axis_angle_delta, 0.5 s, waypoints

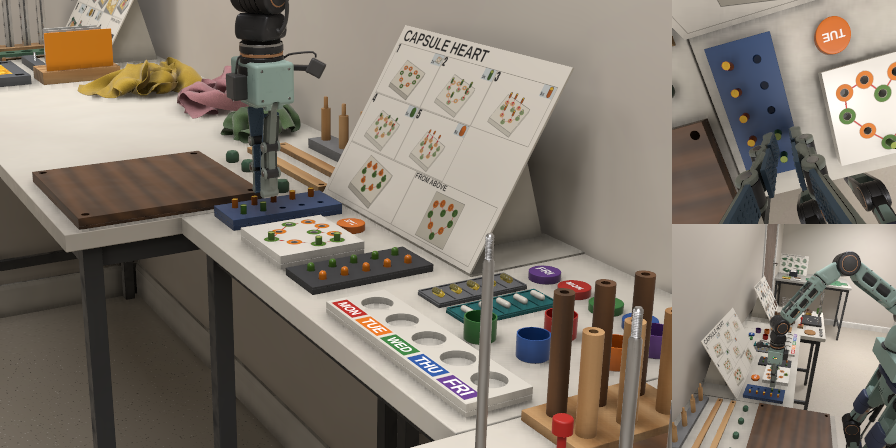R 573 72 66, 0 -1 -100, -8 -100 1, 16. Base. Camera -197 -1340 535, 51 80 -32, 84 -54 0

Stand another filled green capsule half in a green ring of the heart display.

position: -0.1 0.9 -0.1; rotation: 0.98 -0.08 0.20 0.2
base: 0.0 0.0 0.0
